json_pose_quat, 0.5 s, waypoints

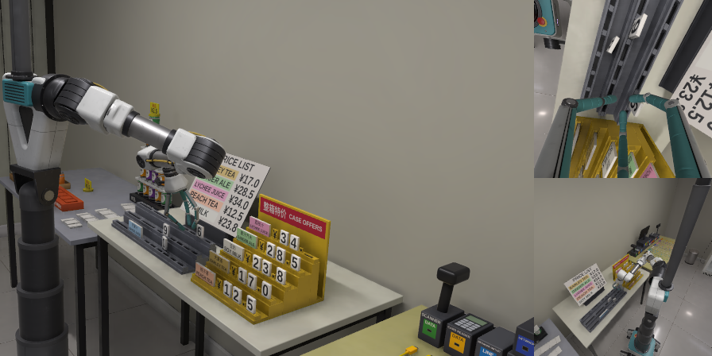R 430 -247 136, 27 -13 -95, 87 -39 30, 28, tips 0 -20 199, 17 10 199, -18 10 199. Base. Camera -898 -1525 774, 79 56 -24, 59 -80 6
{"arm": {"position": [0.430, -0.247, 0.136], "rotation": [0.130, 0.829, 0.538, 0.081], "gripper": 0.028, "thumb": [0.000, -0.020, 0.199], "index": [0.017, 0.010, 0.199], "middle": [-0.018, 0.010, 0.199]}, "base": [0.000, 0.000, 0.000]}

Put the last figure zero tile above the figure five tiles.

{"arm": {"position": [0.417, -0.146, 0.094], "rotation": [0.141, 0.835, 0.524, 0.093], "middle": [-0.017, 0.010, 0.200]}}
